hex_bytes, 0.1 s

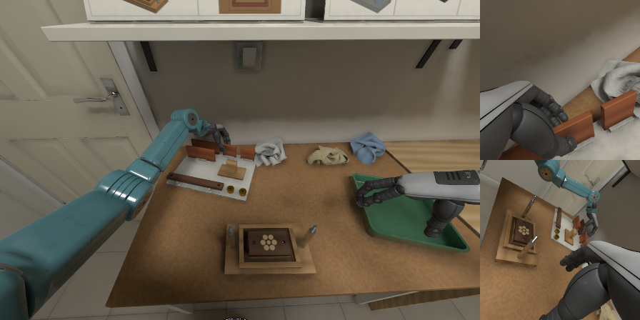R 316 308 162, 0 100 0, -81 0 58, 96, tips 15 -12 123, 21 106 124, 4 106 125. L -62 435 553, 41 91 -11, -25 0 -97, 25, tips 15 -27 125, 21 -67 126, 4 -67 126. Base. Head 11 43. Camera 500, 0 68 73, 100 0 0

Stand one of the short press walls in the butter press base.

800800800800800800000800800800800800800800800800800800800800800800C128027E480080681380080081C801800800800800800
